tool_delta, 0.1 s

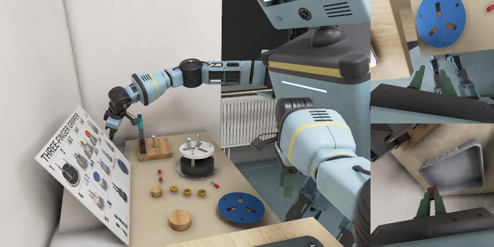R -333 376 986, -37 82 43, -14 41 -90, 11. L 252 381 548, 1 100 0, 13 -1 99, 36. Base. Camera 473, -1 33 94, 100 4 0

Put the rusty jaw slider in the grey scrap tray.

R509511526500499500489 L500500500
